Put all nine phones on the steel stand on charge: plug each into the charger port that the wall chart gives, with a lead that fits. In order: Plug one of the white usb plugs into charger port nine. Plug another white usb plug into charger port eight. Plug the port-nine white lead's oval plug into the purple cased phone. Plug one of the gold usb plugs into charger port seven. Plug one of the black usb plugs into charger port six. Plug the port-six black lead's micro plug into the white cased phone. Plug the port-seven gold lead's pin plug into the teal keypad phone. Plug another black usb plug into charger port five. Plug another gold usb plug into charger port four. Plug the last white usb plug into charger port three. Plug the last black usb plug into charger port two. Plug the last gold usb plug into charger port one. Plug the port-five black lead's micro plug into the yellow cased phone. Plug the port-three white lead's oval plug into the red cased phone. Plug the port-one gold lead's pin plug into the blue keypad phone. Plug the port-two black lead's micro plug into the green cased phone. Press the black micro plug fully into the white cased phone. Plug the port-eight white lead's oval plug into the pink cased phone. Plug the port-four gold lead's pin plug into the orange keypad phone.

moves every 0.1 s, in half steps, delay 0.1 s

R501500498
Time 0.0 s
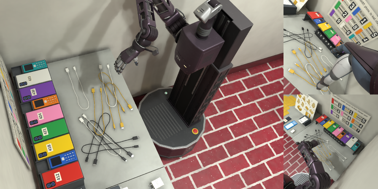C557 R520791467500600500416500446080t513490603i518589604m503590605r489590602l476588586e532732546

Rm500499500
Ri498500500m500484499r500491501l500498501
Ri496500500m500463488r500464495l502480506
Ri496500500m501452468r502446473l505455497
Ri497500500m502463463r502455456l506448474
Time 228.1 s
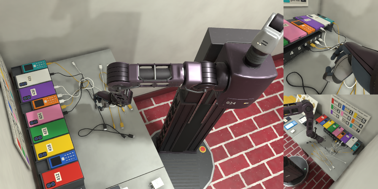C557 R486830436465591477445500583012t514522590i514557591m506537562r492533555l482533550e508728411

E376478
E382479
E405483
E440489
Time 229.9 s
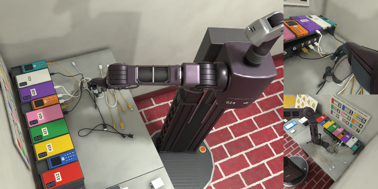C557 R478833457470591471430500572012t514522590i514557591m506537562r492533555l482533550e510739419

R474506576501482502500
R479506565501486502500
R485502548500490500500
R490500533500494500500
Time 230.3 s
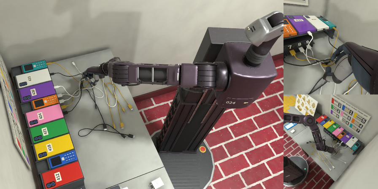C557 R473834473474591467421500562012t514522590i514557591m506537562r492533555l482533550e514748430

R496500516
R499500504501500502500
hold
hold
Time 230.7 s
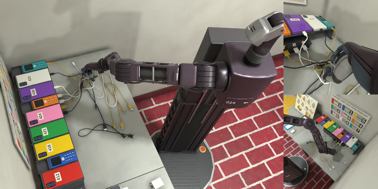C557 R471835478475591466420500559012t514522590i514557591m506537562r492533555l482533550e516751434

hold
R503500513500510500500
R503504530500518500500
R504510546500528500500
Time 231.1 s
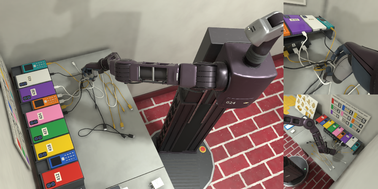C557 R471835479474591467421500561012t514522590i514557591m506537562r492533555l482533550e516751434

R506516553500532500500
R505518550500532500500
R504518544502528500500
R504516536502518500500
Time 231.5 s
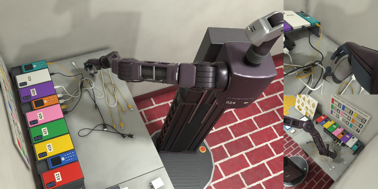C557 R471838489468590472435501576012t514522590i514557591m506537562r492533555l482533550e519755439

R503514530
R504508517
hold
hold
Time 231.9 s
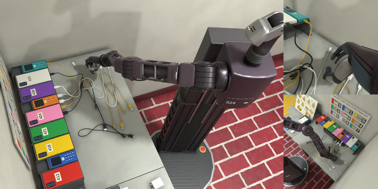C557 R471841496466591475441500581012t514522590i514557591m506537562r492533555l482533550e523759444

hold
hold
hold
hold
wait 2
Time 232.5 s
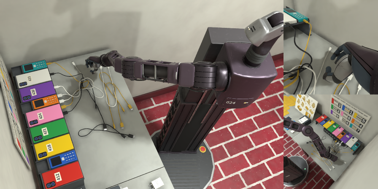C557 R471841496466591475441500581012t514522590i514557591m506537562r492533555l482533550e523759444

R503498497 B497501502
B489505506
B477509512
R505498503500502502500 B465513519
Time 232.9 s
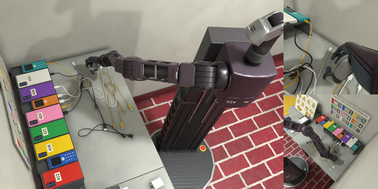C557 R471841496466591475440500580012t514522590i514557591m506537562r492533555l482533550e523759445

B456516524
B450518527
B448519528
R501498496 B448519528
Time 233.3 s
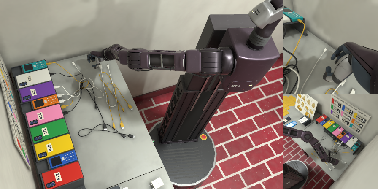C557 R473841506467590473435500576012t514522590i514557591m506537562r492533555l482533550e528759456

B452518526
B458515523
B467512518
B479508511
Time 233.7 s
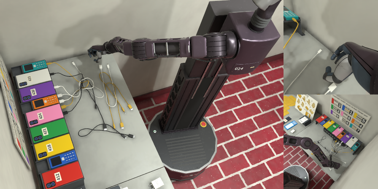C557 R474841515470590470430500571012t514522590i514557591m506537562r492533555l482533550e533759470

B491504505
hold
hold
hold
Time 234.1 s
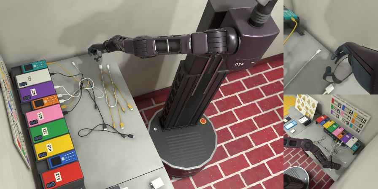C557 R474841516470591470429500570012t514522590i514557591m506537562r492533555l482533550e534759473

hold
hold
hold
hold
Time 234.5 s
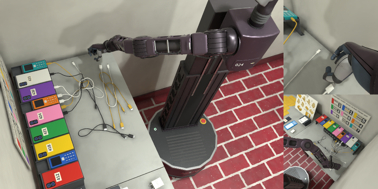C557 R474841517470590470429500570012t514522590i514557591m506537562r492533555l482533550e534759473

hold
hold
hold
R511490481500492500500
R519480460500484500500
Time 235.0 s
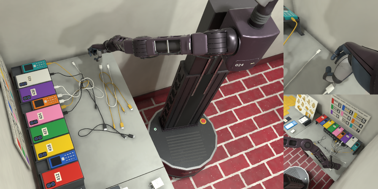C557 R474841516470590470429500570012t514522590i514557591m506537562r492533555l482533550e534759473

R526474444500474500500
R530476437500466500500
R532480436500460500500
R532484436500460500500
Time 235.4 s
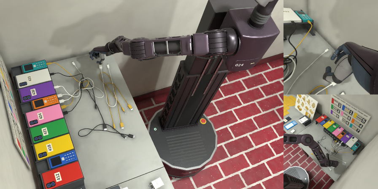C557 R479837506475591465418500557012t514522590i514557591m506537562r492533555l482533550e530753466

R530486437500460500500
R529488432498458499500
R531490433498458499500
R530492435500460500500
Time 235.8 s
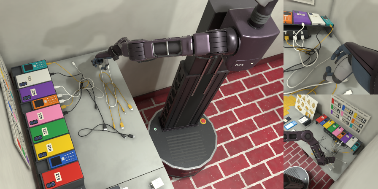C557 R485834493486591460405499532012t514522590i514557591m506537562r492533555l482533550e528750460

R530494435500460500500
R530496435498460499500
R530496435498460499500
R530498435500458500500
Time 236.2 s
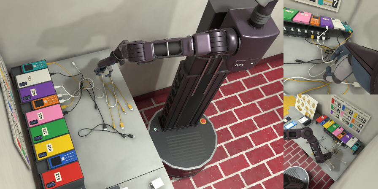C557 R491833480497591458400499505012t514522590i514557591m506537562r492533555l482533550e527747456

R530498435500458500500
R530498435500460500500
R530500437501462498500
R530502435501462498500
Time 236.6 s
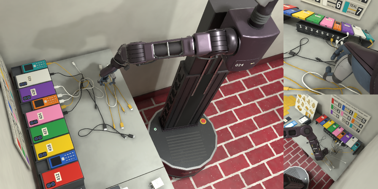C557 R497833466510591459403499476012t514522590i514557591m506537562r492533555l482533550e526744452

R530504435498460499500
R530504435498460499500
R530504435500460500500
R529506432500460500500
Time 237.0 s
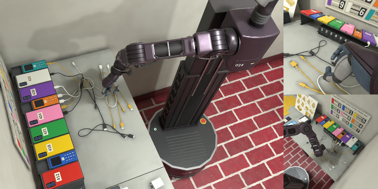C557 R504834454521590463413500450012t514522590i514557591m506537562r492533555l482533550e526742449

R531508433500460500500
R532510431500460500500
R531510433500462500500
R532512431500462500500
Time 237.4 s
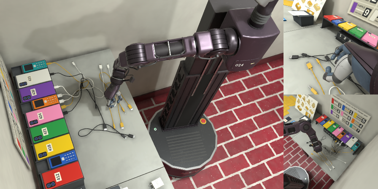C557 R510836440530591471431500427012t514522590i514557591m506537562r492533555l482533550e526739445

R533516429500460500500
R533518429500460500500
R528520436500466500500
R525520443500472500500
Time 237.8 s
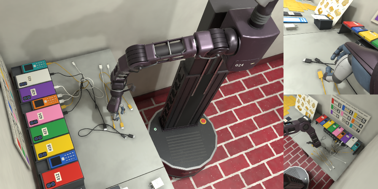C557 R516840426537591480454500411012t514522590i514557591m506537562r492533555l482533550e526739443

R522518455500484500500
R519514467
R512508481
hold
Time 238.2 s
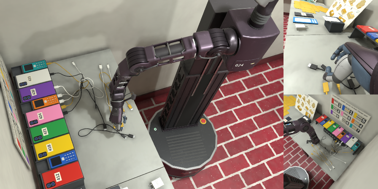C557 R521844417540591485466500406012t514522590i514557591m506537562r492533555l482533550e527742441

R503500499
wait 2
R503498499
R505500498
R516508494499498502500
R529520489497494501500
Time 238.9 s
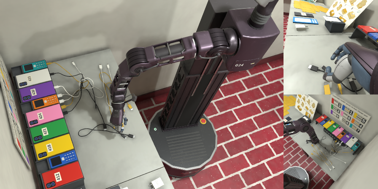C557 R521844415540591485466500406012t514522590i514557591m506537562r492533555l482533550e527742441

R537538485497494501500
R536550483495494502500
R527552488495494502500
R516548494
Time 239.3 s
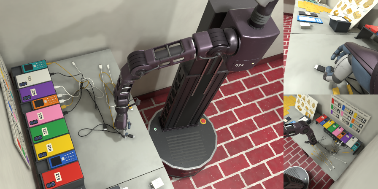C557 R527851413540591485470497405012t514522590i514557591m506537562r492533555l482533550e529749442

R508538497
R505528498
R503520499
R502512501
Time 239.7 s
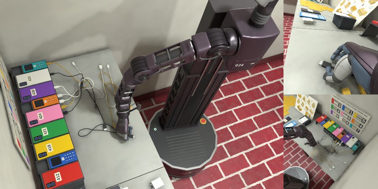C557 R529860412540590484471496404012t514522590i514557591m506537562r492533555l482533550e533759443

R502506501
hold
hold
hold
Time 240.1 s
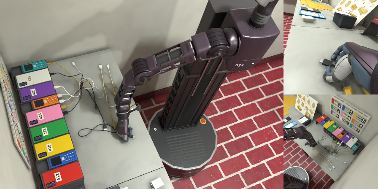C557 R529862412540590484471496404012t515522590i514557591m506537562r492533555l482533550e534761443

hold
Rt500505500i501495500
hold
R503500499500498500500
Ri500495500
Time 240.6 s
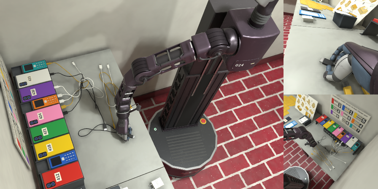C557 R529862412539591484471496404006t515526590i515553592m506537562r492533555l482533550e534761443

Rt500498500i500498500
Rt500502498i501495497m500500499r500501499l501500498
Rt500506497i501493496m500500497r500500497
Rt500504499i501497498
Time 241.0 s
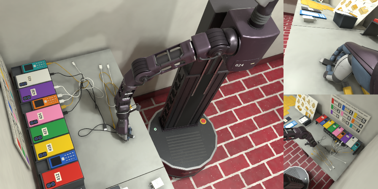C557 R529862412540590485472496404005t515525590i515551591m506537561r492534555l482533550e534761443

R503494499t500504499i500496499m500500497r500500498l501500498
R503486499t501505498i501495498m500500497r500500498l501500498
R503476499502500501500t500504499i500496499r500500498
R502468501m500500497r500500498l500500498
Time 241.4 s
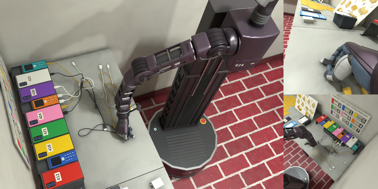C557 R529860412540591485472496404005t515526590i515551591m506537557r492534552l483533547e533759443

R502458501503498499500r500500498l500500498
R503446499503498499500i501496498m500500498r500500498
R503440499505498498500t501505498i501495498m500500498r500501498l500501498
R503442499t501506497i501494497m500501498
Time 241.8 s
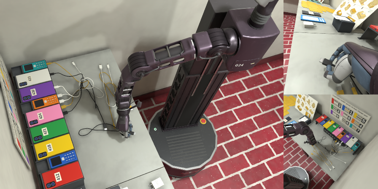C557 R529851412540591487473498404005t514526590i515551592m506537555r492533550l482533545e529750442

R503456499503498499500t501507497i501493497
R503478499t501508497i502493496r500501499l500501499
Rt500507497i501493496
Rt500503498i500496498
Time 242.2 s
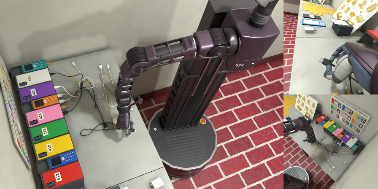C557 R529844412540591489473500404005t515526590i516551592m506538553r492535548l482534544e527740440

Rr499501499
hold
R504498500t501504499
hold
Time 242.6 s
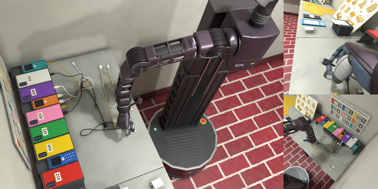C557 R529844412541591489474500404005t515526590i515551591m506538553r491536547l482534543e527740440

hold
R499500508500508500500
R496500514500518500500
R498500521500528500500
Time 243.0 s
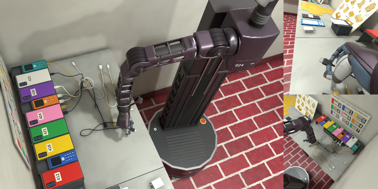C557 R529844413540591487470500405006t515526590i515551591m506538553r491536547l482534543e527740440

R498500521500536500500
R497500523500538500500
R498500521500538500500
R499500522500538500500
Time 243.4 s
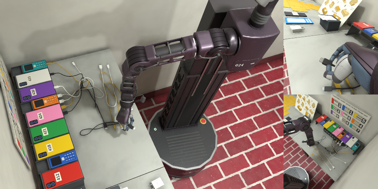C557 R528844417536591478447500415005t515526590i515551591m506538553r491536547l482534543e527740441

R499502522500538500500
R498502521500538500500
R498500521502538501500
R498500521502538501500
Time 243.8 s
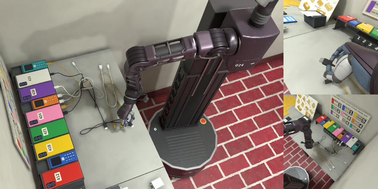C557 R526844421529591469426500432005t515526590i515551591m506538553r491536547l482534543e527741442

R498500521500538500500
R498500521499538502500
R498500521499538502500
R498500521500538500500
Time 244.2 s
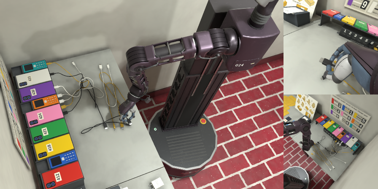C557 R525844426519591462411500455005t515526590i515551591m506538553r491536547l482534543e527742442

R498500521500538500500
R499500522500538500500
R498500519500540500500
R498500519500540500500
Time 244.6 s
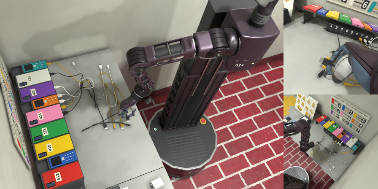C557 R524844430508591458402500481005t515526590i515551591m506538553r491536547l482534543e527743443

R498502519502538501500
R498502521502538501500
R498500519500538500500
R498500519500538500500
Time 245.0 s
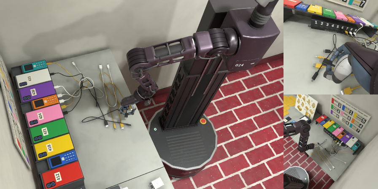C557 R522845435496591458400500509005t515526590i515551591m506538553r491536547l482534543e528745443

R498500521500538500500
R498502521500538500500e502502490
R498502519500538500500
R497502518500538500500
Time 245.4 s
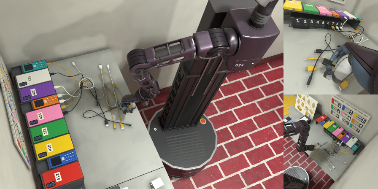C557 R521845439486591460406501535005t515526590i515551591m506538553r491536547l482534543e528746442

R497500518502538501500
R498500521502538501500
R498502521500540500500
R496502520500540500500
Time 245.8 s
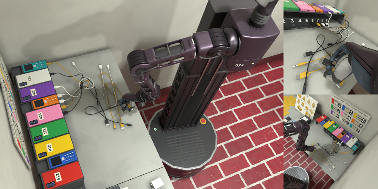C557 R520845443475591466420500560005t515526590i515551591m506538553r491536547l482534543e528746441

R497502518500538500500
R497502518502538501500
R498502521500538500500
R498504521500538500500
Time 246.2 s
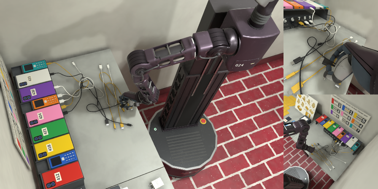C557 R519846448467591474439500579005t515526590i515551591m506538553r491536547l482534543e528746440

R498504521500538500500
R497504518502534501500
R497504516502528501500
R497506516500520500500
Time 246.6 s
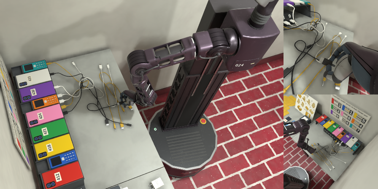C557 R517847452461591483461500592005t515526590i515551591m506538553r491536547l482534543e528745440

R497506518500512500500
hold
hold
hold
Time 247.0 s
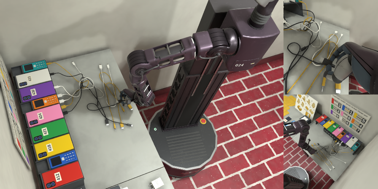C557 R516848455460591486468500595005t515526590i515551591m506538553r491536547l482534543e528746440

hold
B500498500
B499492502
B499482504
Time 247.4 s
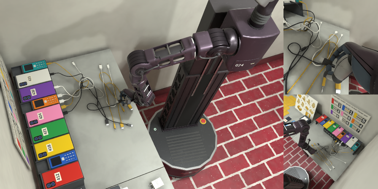C557 R516848455460591486468500595006t515526590i515551591m506538553r491536547l482534543e528746440

B498471506
R496502498 B497463508
B496457509
B496452510
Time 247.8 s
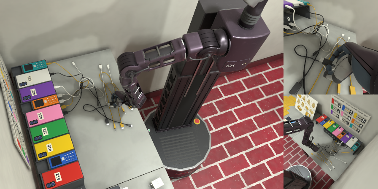C557 R503848450460591486466500594006t515526590i515551591m506538553r491536547l482534543e518746437

B497448511
B497448511
B496450510
B496453510
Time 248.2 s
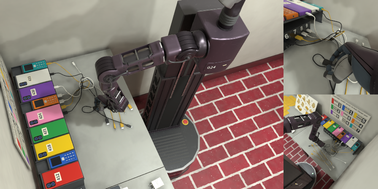C557 R482848442461591484463500593005t515526590i515551591m506538553r491536547l482534543e498746429

B497460508
B498468507
B498477505
Ri501495498 B499486503
